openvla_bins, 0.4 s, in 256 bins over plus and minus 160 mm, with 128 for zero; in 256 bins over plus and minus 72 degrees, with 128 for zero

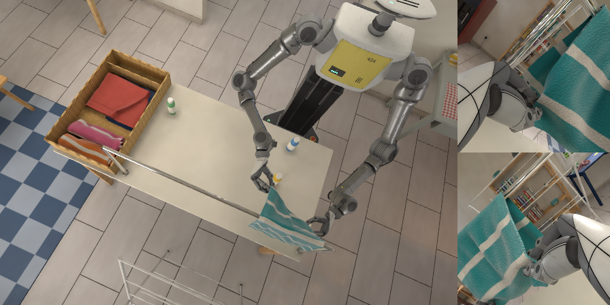R 185 163 1194, 55 83 1, -80 53 -28, 0, tips 17 40 135, 25 54 136, 4 54 136, -11 51 131. L 339 331 1226, -100 -1 7, 4 -94 34, 0, tips 18 -48 132, 24 -64 136, 7 -62 135, -11 -56 132. Base. Camera 2218, 10 -34 -93

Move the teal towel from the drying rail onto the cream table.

128 128 128 128 128 128 0 128 128 128 128 128 128 128 128 128 128 128 128 149 107 119 129 128 121 0 128 128 128 128 128 128 128 128 128 128 128 128 128 128 128
